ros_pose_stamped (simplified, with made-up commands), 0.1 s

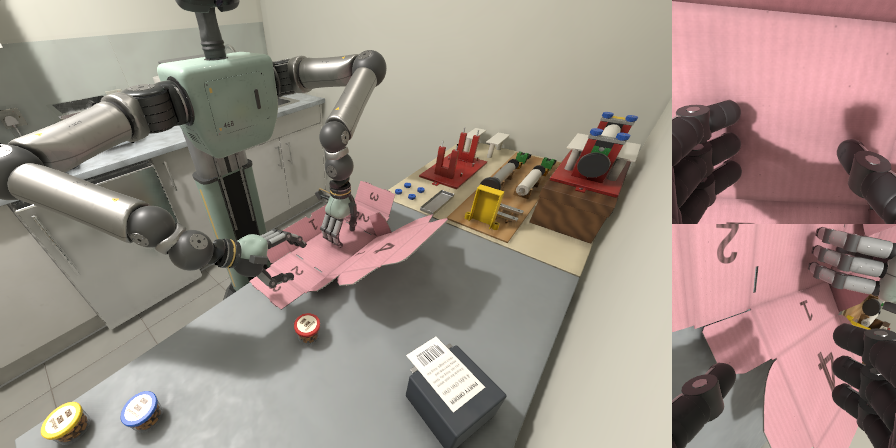R 553 -197 116, 19 80 -56, -24 59 77, 65, tips 0 -42 145, 23 40 147, 0 40 147, -23 40 147. L 510 37 31, 0 2 -100, 1 100 2, 64, tips 0 45 145, 23 -37 147, 0 -37 146, -23 -36 146. Base. Camera 1010 -503 613, -56 58 -59, 74 68 -4
right_pose: {position: {x: 0.5535, y: -0.1967, z: 0.1163}, orientation: {x: -0.066, y: 0.881, z: 0.446, w: 0.142}}
right_gripper: {position: 0.0647}
right_thumb: {thumb_x: 0.0000, thumb_y: -0.0421, thumb_z: 0.1451}
right_index: {index_x: 0.0230, index_y: 0.0404, index_z: 0.1468}
right_middle: {middle_x: 0.0000, middle_y: 0.0404, middle_z: 0.1468}
right_ring: {ring_x: -0.0230, ring_y: 0.0405, ring_z: 0.1466}
left_pose: {position: {x: 0.5104, y: 0.0366, z: 0.0305}, orientation: {x: -0.004, y: -1.000, z: -0.011, w: 0.000}}
left_gripper: {position: 0.0644}
left_thumb: {thumb_x: 0.0000, thumb_y: 0.0454, thumb_z: 0.1451}
left_index: {index_x: 0.0230, index_y: -0.0366, index_z: 0.1465}
left_middle: {middle_x: 0.0000, middle_y: -0.0367, middle_z: 0.1464}
left_ring: {ring_x: -0.0230, ring_y: -0.0364, ring_z: 0.1464}
base: {forward: 0.0000, left: 0.0000, turn_left: 0.000}

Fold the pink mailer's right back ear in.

right_pose: {position: {x: 0.5576, y: -0.1978, z: 0.1123}, orientation: {x: -0.068, y: 0.877, z: 0.452, w: 0.148}}
right_gripper: {position: 0.0660}
right_thumb: {thumb_x: 0.0000, thumb_y: -0.0431, thumb_z: 0.1451}
right_index: {index_x: 0.0230, index_y: 0.0408, index_z: 0.1468}
right_middle: {middle_x: 0.0000, middle_y: 0.0407, middle_z: 0.1468}
right_ring: {ring_x: -0.0230, ring_y: 0.0408, ring_z: 0.1466}
left_pose: {position: {x: 0.5105, y: 0.0396, z: 0.0307}, orientation: {x: -0.004, y: -1.000, z: -0.015, w: 0.002}}
left_gripper: {position: 0.0555}
left_thumb: {thumb_x: 0.0000, thumb_y: 0.0404, thumb_z: 0.1451}
left_index: {index_x: 0.0230, index_y: -0.0316, index_z: 0.1465}
left_middle: {middle_x: 0.0000, middle_y: -0.0317, middle_z: 0.1464}
left_ring: {ring_x: -0.0230, ring_y: -0.0314, ring_z: 0.1464}
base: {forward: 0.0000, left: -0.0001, turn_left: 0.000}
